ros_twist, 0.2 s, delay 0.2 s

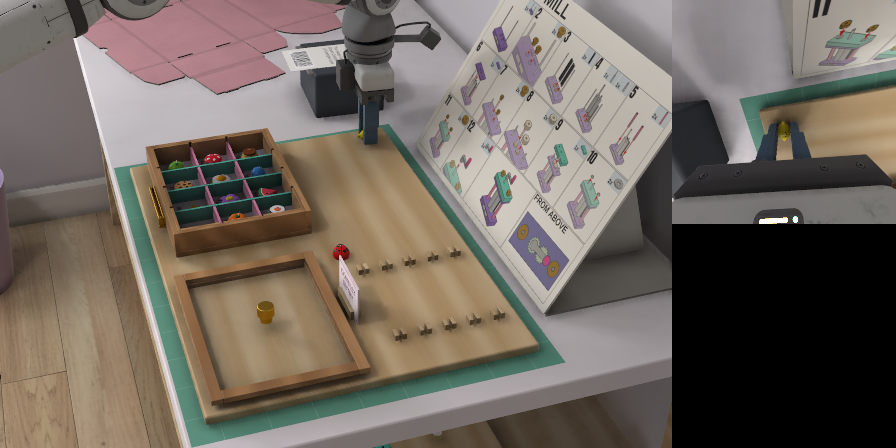R 769 226 25, -1 0 -100, -12 -99 1, 17. Base. Camera 281 -1076 795, 26 79 -56, 95 -32 -1

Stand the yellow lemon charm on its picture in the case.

twist: {linear: {x: -0.039, y: -0.016, z: 0.101}, angular: {x: 0.00, y: 0.01, z: -0.22}}
gripper: {position: 0.013}
cmd_vel: {linear: {x: 0.000, y: 0.000}, angular: {z: 0.00}}
